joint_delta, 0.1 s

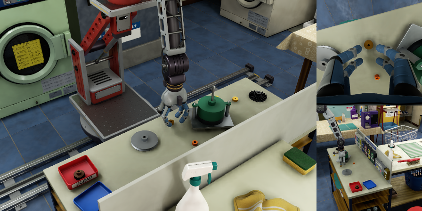R joints 13 69 92 1 18 -93, 731 -121 40, 0 1 -100, 18 98 1, 33, tips 18 -24 147, 18 24 147, -18 25 146, -18 -25 147. Torso joints 565. Base. Camera 1548 -766 911, -65 45 -61, 57 82 0

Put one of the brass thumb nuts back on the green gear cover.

R501522486500493499501t500500500i500500500m500500500r500500500
